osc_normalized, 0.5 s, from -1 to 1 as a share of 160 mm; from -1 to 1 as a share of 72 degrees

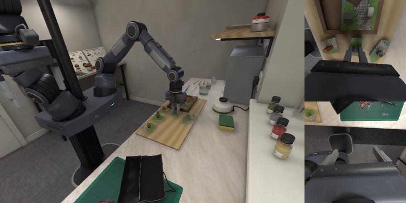R 313 -326 1117, 0 0 -100, 0 -100 0, 110. L 567 155 814, 0 -1 -100, 98 -21 0, 19. Base. Camera 762 -512 1253, -41 79 -47, 90 42 -9

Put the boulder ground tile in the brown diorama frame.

[0.000, 0.000, 0.000, 0.000, 0.000, 0.000, -1.00, -0.012, 0.020, 0.145, 0.000, 0.001, -0.087, 1.00, 0.000, 0.000, 0.000]
